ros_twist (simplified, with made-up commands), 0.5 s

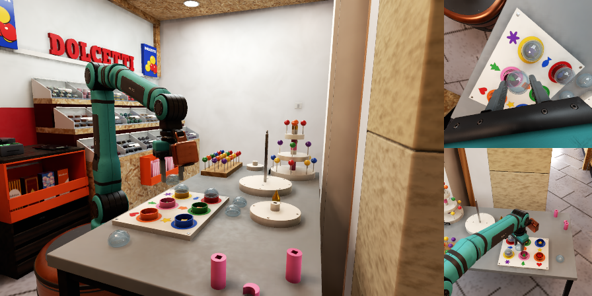R 574 -33 879, 0 1 -100, 38 93 1, 46. Camera 1221 -545 1101, -64 75 -15, 76 65 1

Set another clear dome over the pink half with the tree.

twist: {linear: {x: 0.008, y: -0.024, z: -0.044}, angular: {x: 0.00, y: 0.00, z: 0.00}}
gripper: {position: 0.044}
